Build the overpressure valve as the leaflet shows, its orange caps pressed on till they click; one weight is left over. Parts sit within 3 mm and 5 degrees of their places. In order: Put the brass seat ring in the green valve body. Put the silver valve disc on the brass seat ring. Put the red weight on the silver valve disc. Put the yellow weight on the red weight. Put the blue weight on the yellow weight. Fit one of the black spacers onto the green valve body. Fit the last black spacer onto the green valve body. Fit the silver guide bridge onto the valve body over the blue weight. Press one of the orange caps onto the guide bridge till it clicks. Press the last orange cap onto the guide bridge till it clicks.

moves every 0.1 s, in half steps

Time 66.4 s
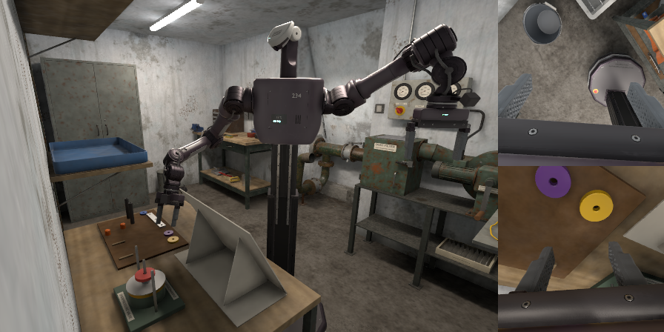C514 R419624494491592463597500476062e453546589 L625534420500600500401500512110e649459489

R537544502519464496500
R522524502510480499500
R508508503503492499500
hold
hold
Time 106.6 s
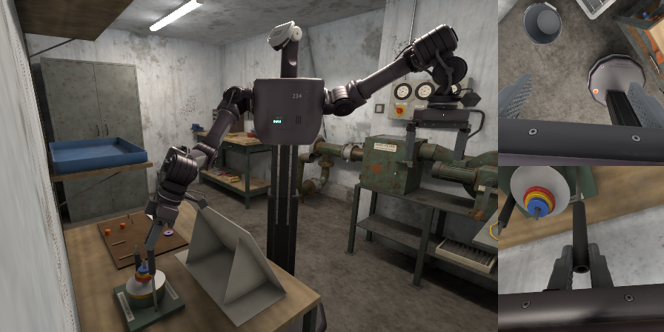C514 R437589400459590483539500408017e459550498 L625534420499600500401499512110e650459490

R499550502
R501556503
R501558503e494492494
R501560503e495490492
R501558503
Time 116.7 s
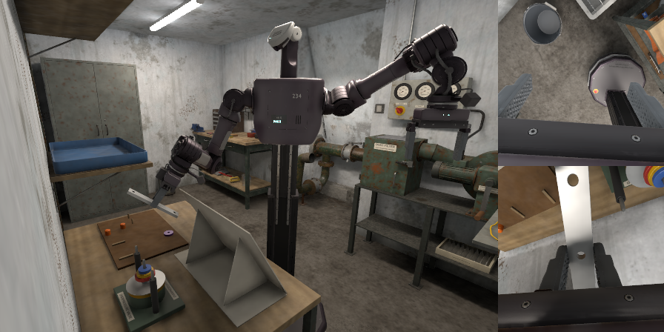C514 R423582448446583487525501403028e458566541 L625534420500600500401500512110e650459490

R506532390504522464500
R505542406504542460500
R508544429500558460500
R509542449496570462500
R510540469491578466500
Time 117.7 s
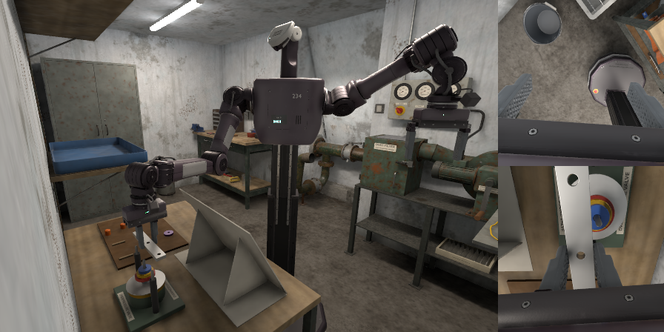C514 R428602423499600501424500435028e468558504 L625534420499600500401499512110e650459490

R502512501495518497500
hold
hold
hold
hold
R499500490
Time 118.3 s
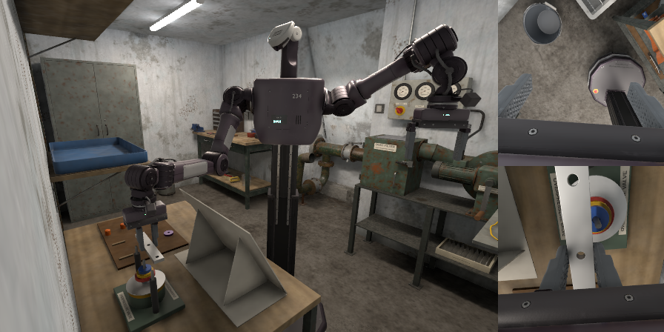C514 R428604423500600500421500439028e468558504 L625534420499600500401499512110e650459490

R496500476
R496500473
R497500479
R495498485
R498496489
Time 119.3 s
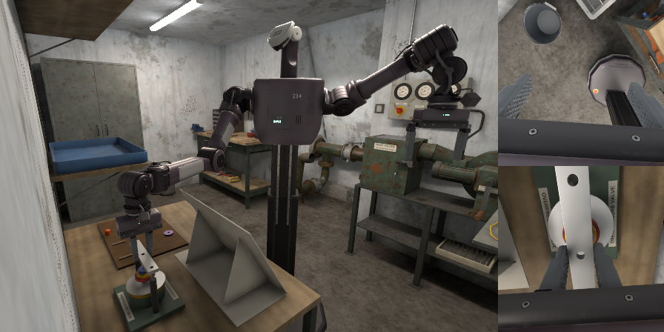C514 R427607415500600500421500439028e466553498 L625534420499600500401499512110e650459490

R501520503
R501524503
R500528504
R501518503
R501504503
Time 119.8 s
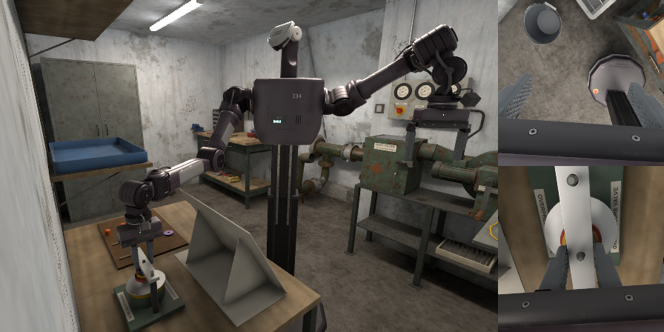C514 R427613415500600500421500439028e466552497 L625534420499600500401499512110e650459490

hold
hold
R501502503501500498512
hold
hold
hold
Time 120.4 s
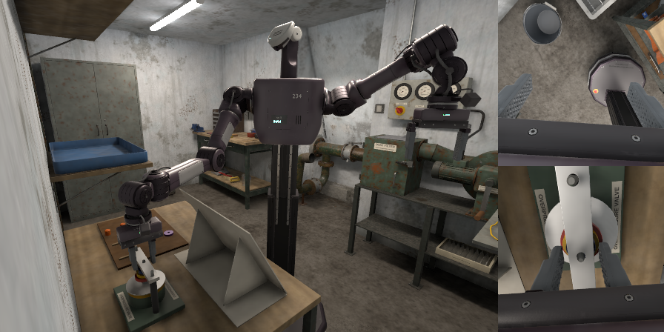C514 R427613415500600501421501439040e466552497 L625534420499600500401499512110e650459490

hold
hold
hold
hold
hold
R501480503
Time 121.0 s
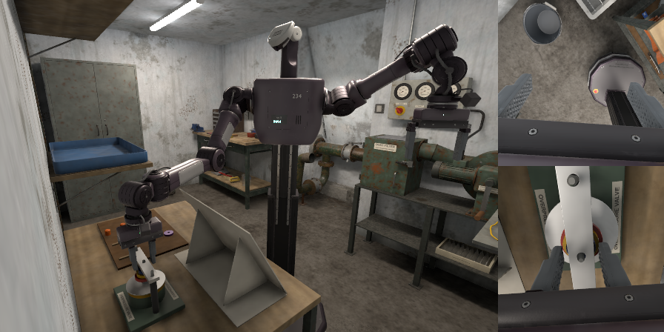C514 R427613415500600501421501439040e466552497 L625534420499600500401499512110e650459490

R500464504499496502500
R504460517504486505500
R508464531509472508500
R508456548514454516500
R510448563518438521500
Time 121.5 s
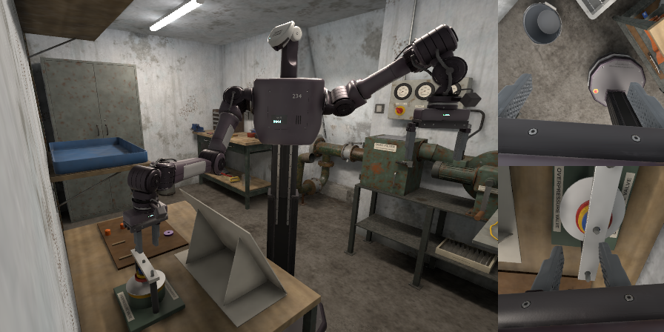C514 R428601423490599507441499419040e466556503 L625534419499600500401499512110e650459490

R510444573517426525500e501534555
R507444578512420529500e505536567
R502446582508420531500
R499450583505420534500
R494456587498418532500
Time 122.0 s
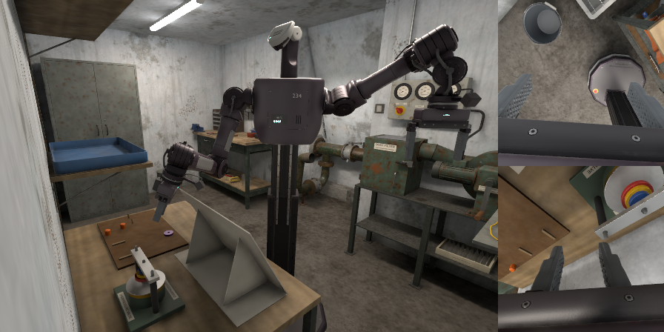C514 R430587444458591494513499401040e466567525 L625534420499600500401499512110e650459490

R491464589493418529500
R483476594490424527500
R475486595489430521500
R467500593489440517500
R461514591490450512500e500454640
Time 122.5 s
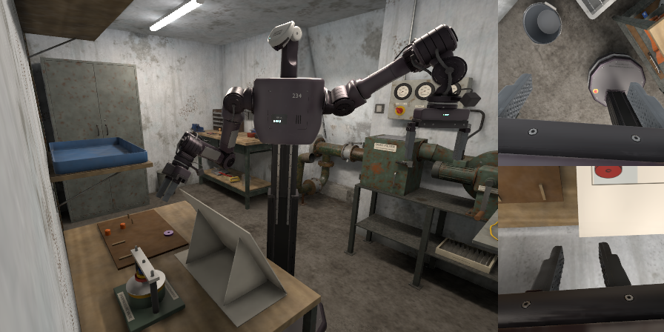C514 R423583469457578455572500430040e472567567 L625534420499600500401499512110e650459490

R453524589493460507500e500442626
R443534589495470504500e516444601
R431544586496484502500e521458568
R421554583
R414558575501510498500
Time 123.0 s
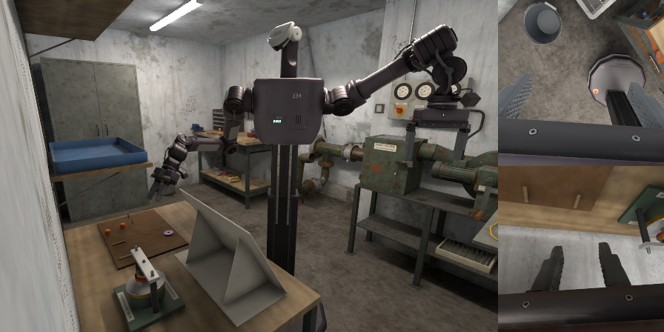C514 R407593491464576445584500445040e475554591 L625534420499600500401499512110e649459489

R406562568503524495500
R398566559506542494500
R392566550507558493500
R391564537508572491500
R392562528508582488500
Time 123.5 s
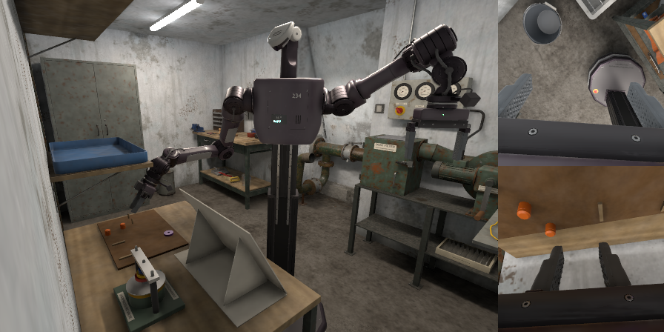C514 R375613507449581473546500411040e470559583 L625534420499600500401499512110e649459489

R403556519506586487500e435522413
R413550511504588486500e424510407
R420542506501586487500e421500397
R429538500499580487500
R444530495498568492500
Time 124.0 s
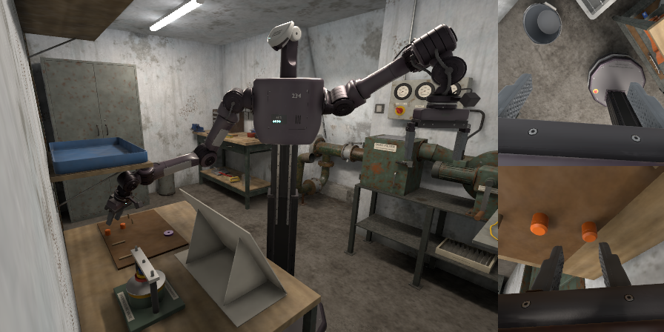C514 R352627509456589514470500405040e451561556 L625534420500600500401500512110e650459489

R458522495497556493500
R472512496498540496500
R485506498499526497500
R496502500
hold
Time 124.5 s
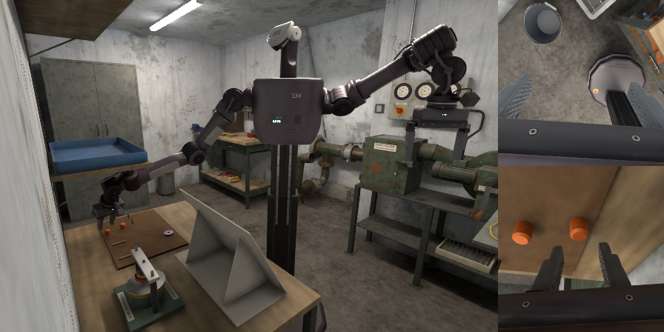C514 R346630508464590524446501416040e441556540 L625534420500600500401500512110e650459490

hold
hold
hold
R503498499
hold
R504498500500502500500
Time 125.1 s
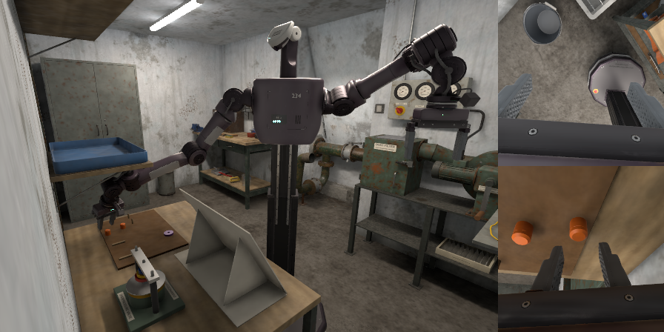C514 R347630507464590524446501416040e441556540 L625534420500600500401500512110e650459490

hold
hold
hold
R501512503
R502528504
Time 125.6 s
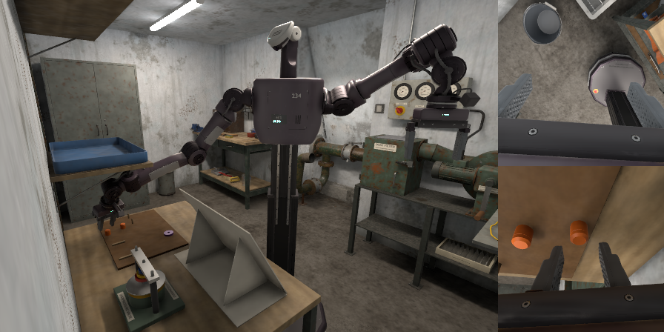C514 R347633507464590525445501416040e441555539 L625534420500600500401500512110e650459490

R502530504
R501524503497500501460
R502512501
R502504501
hold
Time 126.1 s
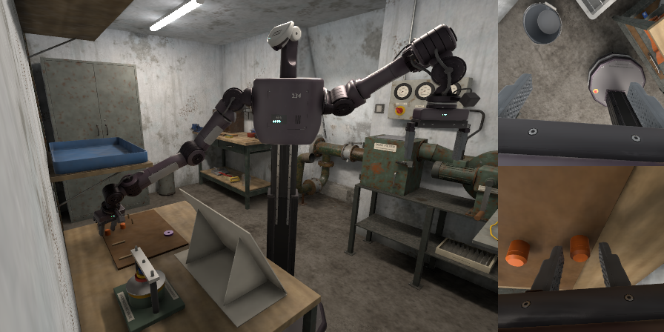C514 R347638508464590524445500416039e440555537 L625534420500600500401500512110e650459490

hold
hold
R503498502
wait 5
R502498504
hold
hold
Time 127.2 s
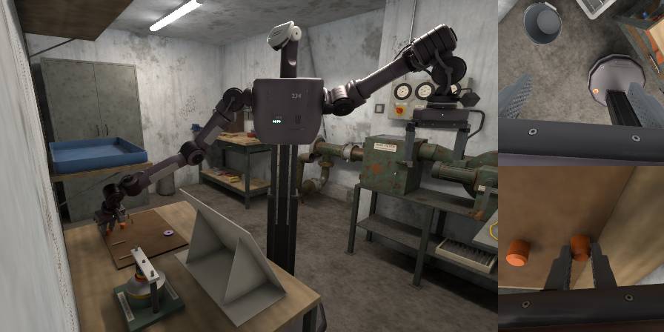C514 R347638508464590524445500416021e440555537 L625534420500600500401500512110e650459490

hold
R503486502
R503474502
R505470503502494501500
R511470505504488505500
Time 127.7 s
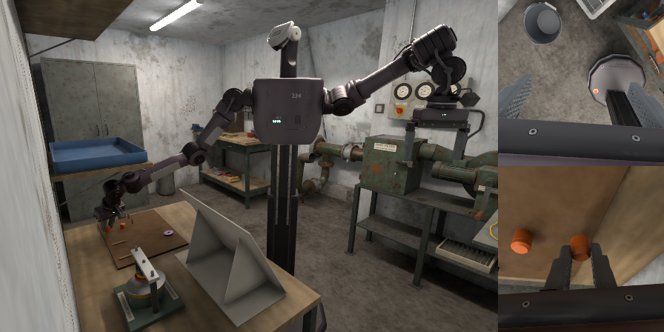C514 R347633508462590523448500415021e441556540 L625534420500600500401500512110e650459490

R523468505505478510500
R537464502507466514500
R554456497507454519500
R570448490506446520500e542500617
R588440478504442519500e537482616
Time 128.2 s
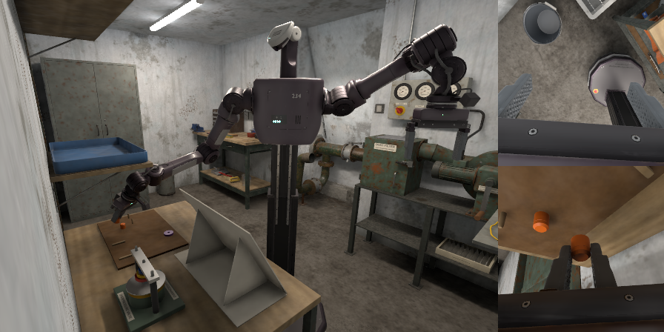C514 R361621507442581509485500401021e452560564 L625534420500600500401500512110e650459490

R598438465501444517500e531472603
R603436454500452512500e523470579
R604438448498460506500e515474555
R602440441499468502500
R601442439501474498500
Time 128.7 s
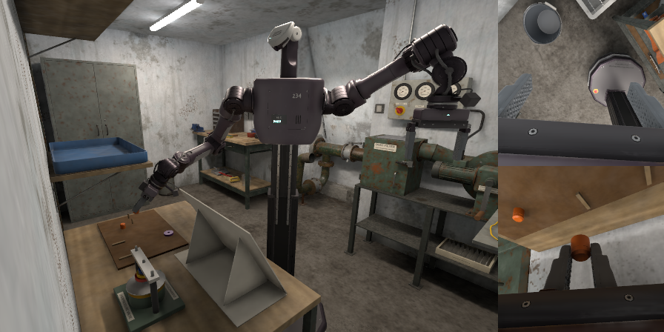C514 R389604493437576484524500403021e458553585 L625534420500600500401500512110e649459489

R598442437502480494500
R595446433503484492500
R590448429503490492500
R583450430503494492500
R577454424503500488500
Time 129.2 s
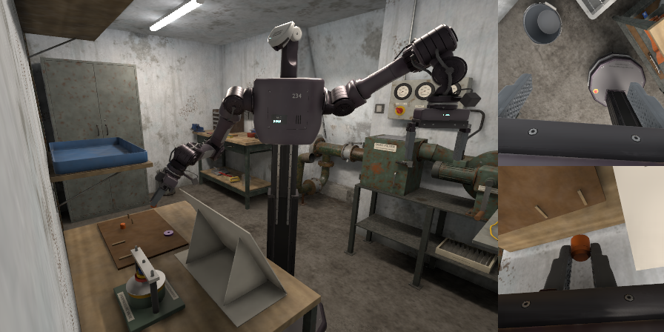C514 R415589474445581480534500406021e457558576 L625534420500600500401500512110e650459489

R572458418504506486500
R555468414503514488500
R534482417503524488500
R507498422501532487500
R484512425500540488500
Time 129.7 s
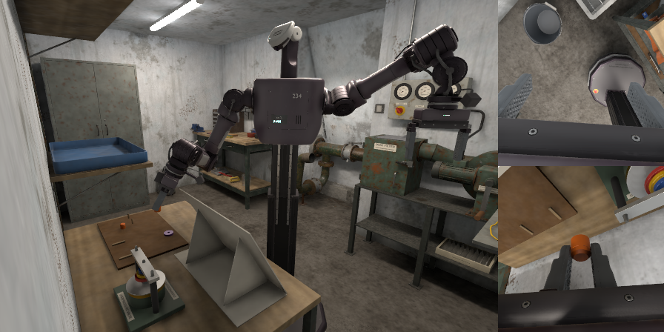C514 R424585450452588494513500401021e453564543 L625534419499600500401499512110e650459490

R459528431499550490500
R439540435498554492500
R435548446496550495500
R440550460497542498500
R456544476498530499500
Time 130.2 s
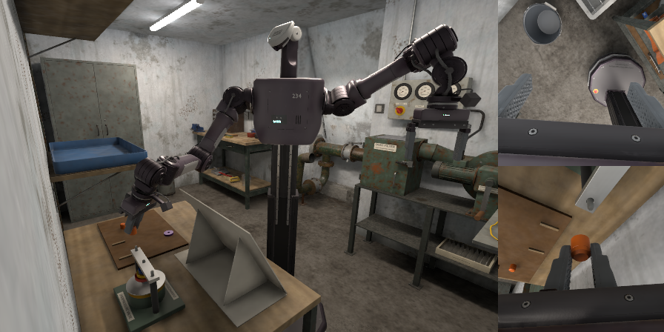C514 R409597435459590515468501405021e451557517 L625534419500600500401500512110e650459490

R473534490498518499500
R488520500
hold
R501500503
hold
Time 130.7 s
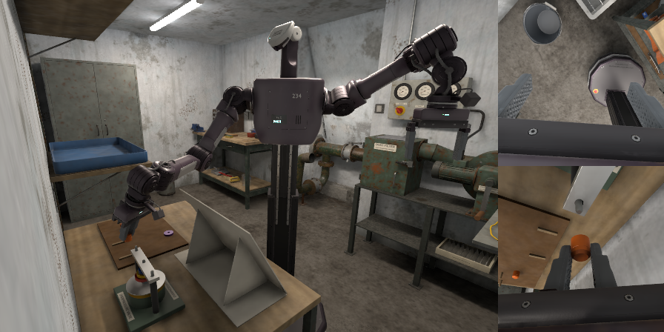C514 R406601434460590516463500407021e451555513 L625534420499600500401499512110e650459490

R503500499
R512500496
R524500492
R527500491
R523500493
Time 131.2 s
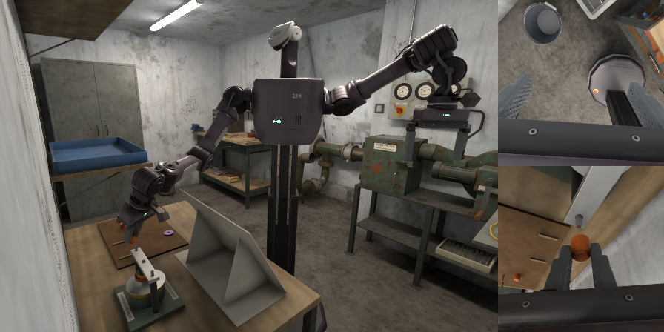C514 R411601431460590516463500407021e452555512 L625534420500600500401499512110e650459490

R518498495
R514498497
R510500499
hold
R502506501
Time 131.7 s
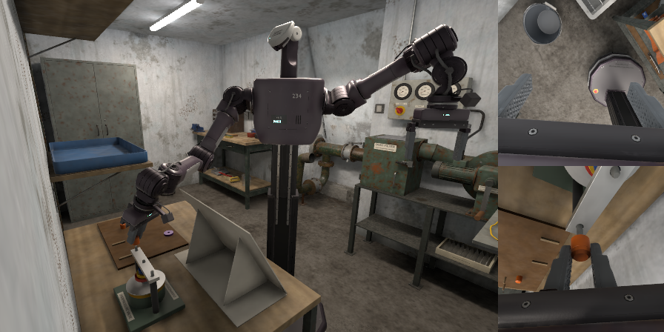C514 R414601430460590516463500407021e453555511 L625534420499600500401499512110e650459490

R501512503
R501514503
R501516503
R501518503
R501522503498500499500
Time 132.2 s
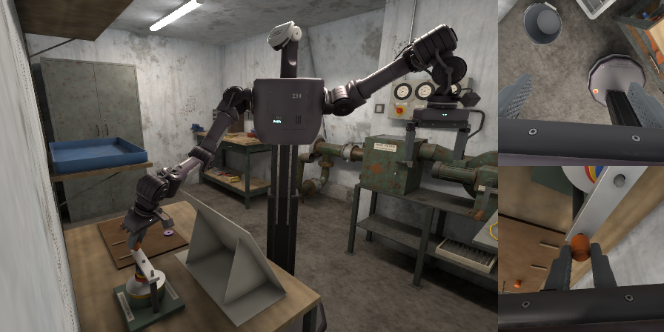C514 R414606430460590516463500407021e454556511 L625534420499600500401499512110e650459490

R499520502
R498516503
R498522503
R495528504
R495528504
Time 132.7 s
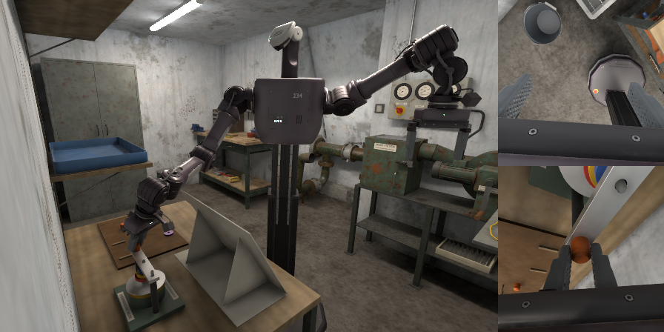C514 R414608430460590515463499407022e454556510 L626534420499600500401499512110e650459490

hold
hold
hold
R498516503
R498510503
R501500503
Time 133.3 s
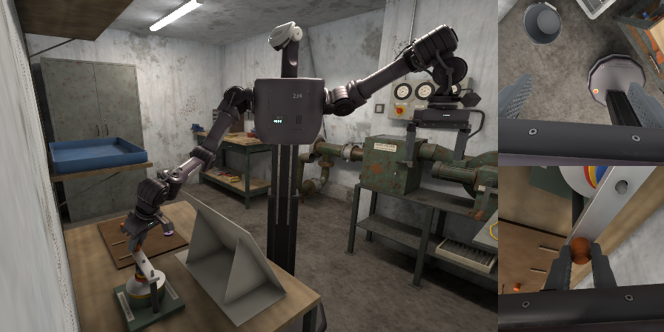C514 R414608430460590516463500407021e454556510 L625535420499600500401499512110e649459489

R503492502
R503490502
hold
hold
hold
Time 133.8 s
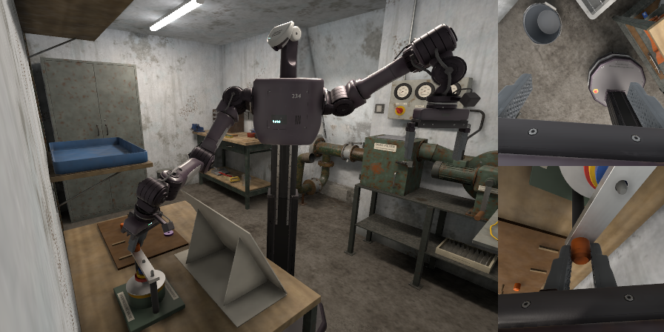C514 R414608430460590516463500407021e454556511 L625534419500600500401500512110e650459490

R502494501500500500513
R501498503
hold
hold
hold
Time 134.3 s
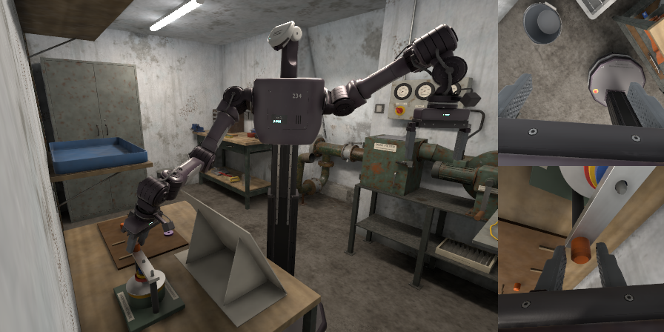C514 R414608430460590516463500407034e454556511 L625534420499600500401499511110e650459490

hold
hold
R501500503
hold
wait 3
R498498503
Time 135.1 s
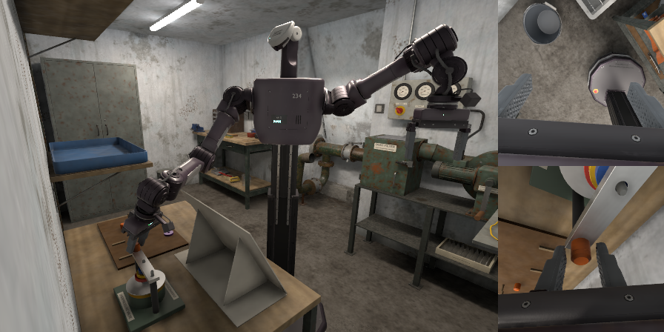C514 R414608430460590516463500407034e454556511 L625534420499600500401499512110e650459490

hold
R498500503
hold
hold
hold
R501476503
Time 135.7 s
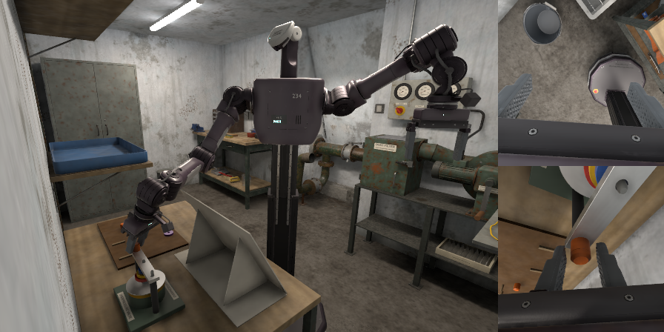C514 R413608430460590516463500407034e454556511 L625534420499600500401499512110e650459490

R501456503
R505452503500496500500
R514454504500488500506
R535448505500470500500
R555440511501450503500
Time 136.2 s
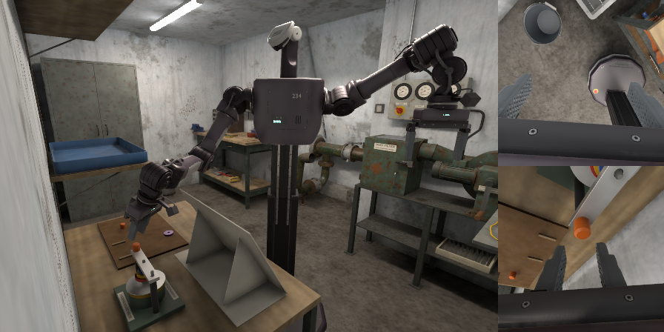C514 R417596431459590511474500403034e453557514 L625534419500600500401500512110e650459490

R563440524500438504500e509530556
R561448539501436506500e517532566
R541464555501446506500e516528575
R519480567498458506500
R491498585497470508500
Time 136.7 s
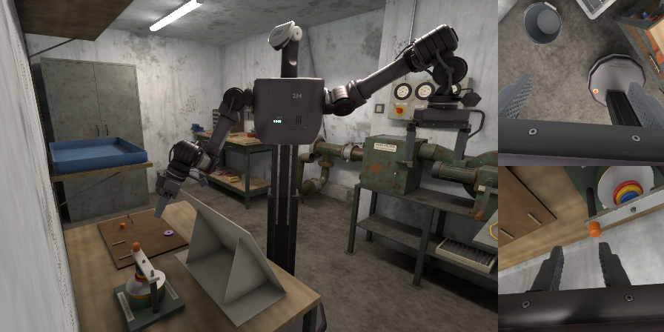C514 R430584442454588487527499404040e456565536 L625534420499600500401499512110e650459490

R468508603498482511500
R449518612498492511500
R438526612496500510500
R434530607497506508500
R433532602498510506500
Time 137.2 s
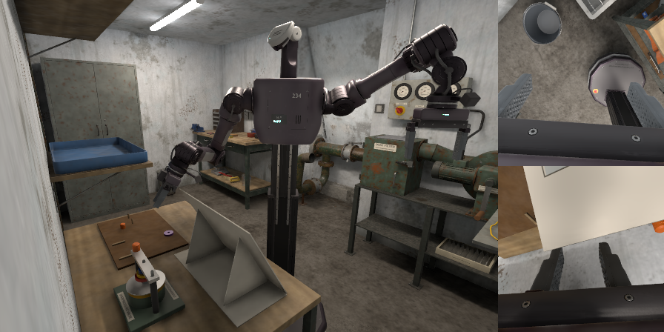C514 R416589471448583481534499406040e460562569 L625534420499600500401499512110e650459490

R429536597498512506500
R424538596498514506500
R421540597500514504500
R420542596501514503500e537498524
R416546594500514500500e531506503
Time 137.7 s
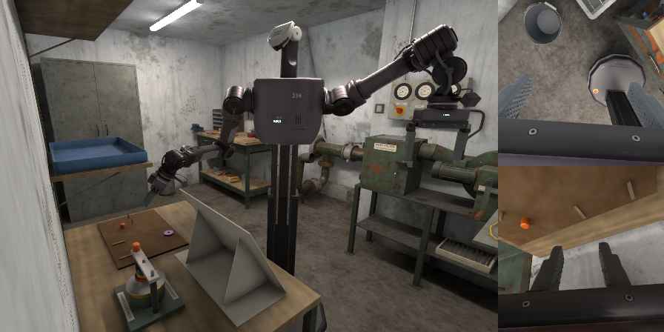C514 R395600498442581487522500402040e471559584 L625534420499600500401499512110e650459489

R413550587500512496500e522516483
R412556579503510492500e508524462
R410562571503508488500e487526446
R410568559503502481500e458522433
R413570544505498474500e429510426
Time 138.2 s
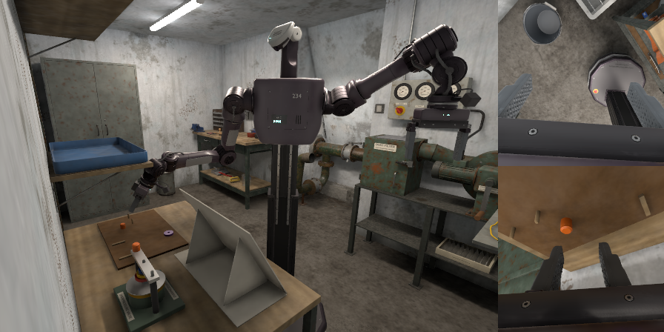C514 R371617518450587493514500401040e471565572 L625534420499600500401499512110e649459489

R426564526504494472500e414496431
R444554514503492473500
R465538506504494479500
R482524503504496486500
R496512502
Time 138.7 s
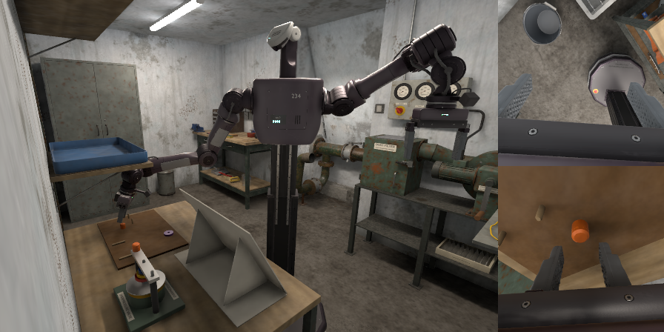C514 R356630521471595494520500402040e451562558 L624534420500600500401500512110e650459489

hold
hold
hold
hold
hold
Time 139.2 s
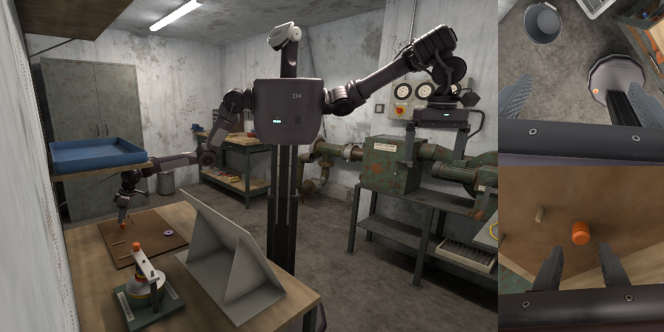C514 R357631521471596494520500402040e451561558 L625534420500600500401500512110e650459489

R502514501
R502528501500498500500
R502530501
R500524500500500500460
R502514501
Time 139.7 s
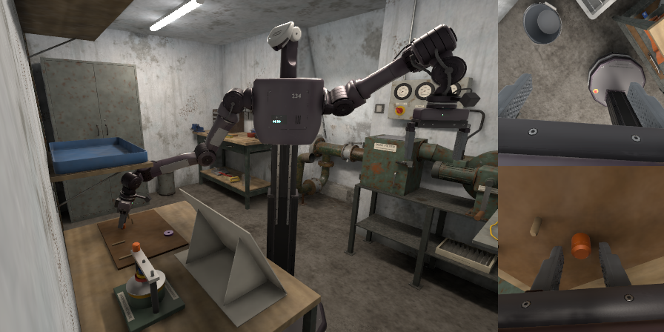C514 R356637521471596494520500402040e450561558 L625534420500600500401500512110e650459489

R502504501
hold
hold
hold
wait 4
R503498502
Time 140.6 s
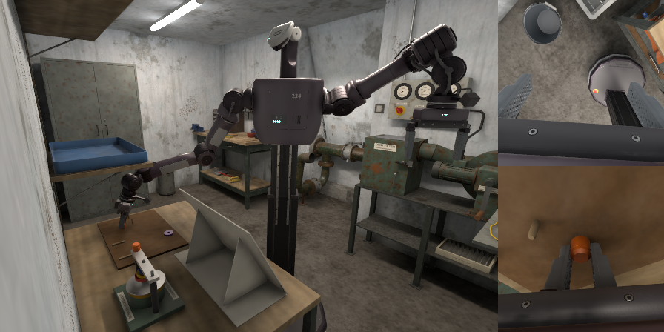C514 R356638521471596494520500402021e450561558 L625534420500600500401500512110e650459489

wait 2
R502498501
hold
R502496501
R502482501
R504468500499500502500
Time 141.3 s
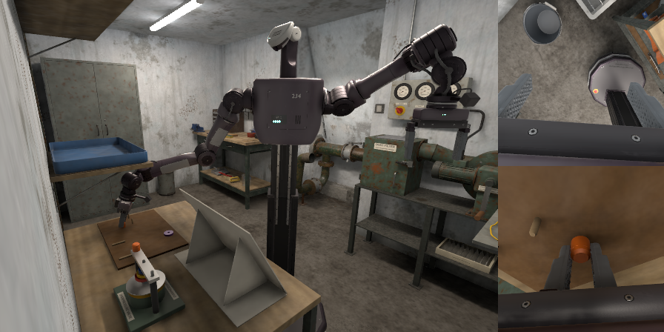C514 R357636521471596494520500402021e450561558 L625534420500600500401500512110e650459489

R517462496498500503500
R530460493498502506500
R553452484499504513500
R573440475496504517500
R585432467495504518500
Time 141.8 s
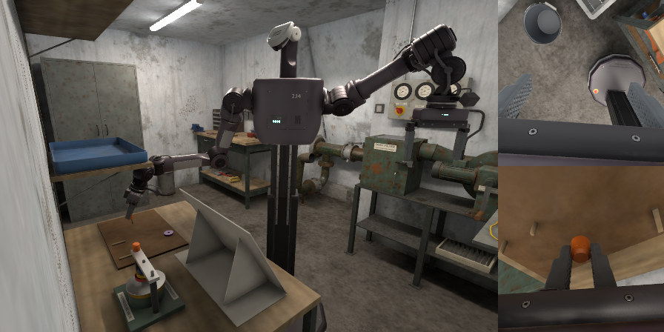C514 R370622517461592493518500402021e465566564 L625534420500600500401500512110e650459489

R591428461497504519500
R595428452497504519500
R593430443496502517500
R589434436497500512500
R586438429498500511500
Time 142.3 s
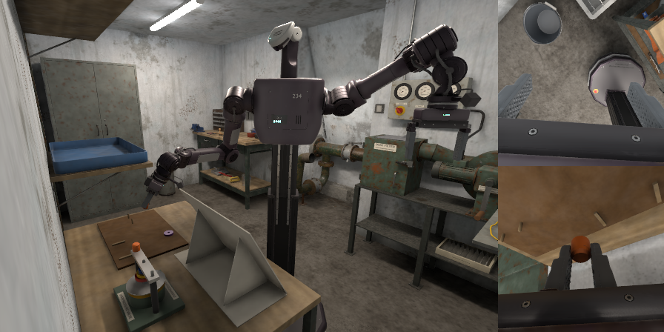C514 R395603501447584492515500401021e476563579 L625534420499600500401499512110e650459489

R584442421499498509500
R578446415500494504500
R570450409499494502500
R564454403498494499500
R558460397500492496500
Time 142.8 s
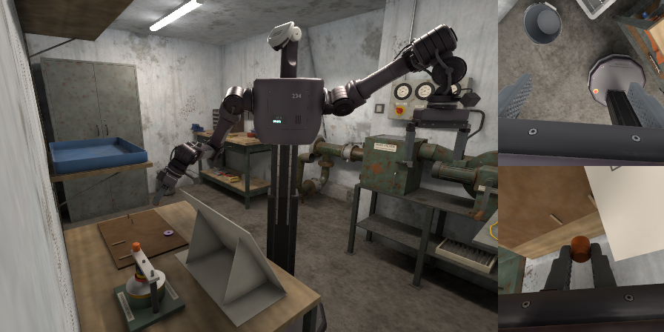C514 R416589476445582489520500402021e457559573 L625534420500600500401500512110e649459489

R555464392502492494500e488536381
R551470388501492491500e500530370
R548476384502492489500
R543486380501494487500
R538494377501496487500
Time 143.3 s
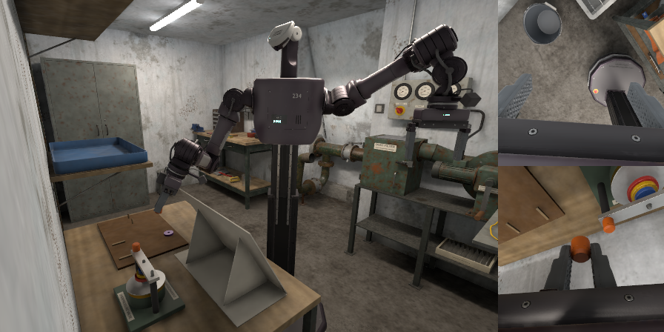C514 R429583443454588488526500403021e456565539 L625534420500600500401499512110e650459490

R533508378502500485500
R525522379502504482500
R520536383502508482500
R514546393501510484500
R508552413500510486500
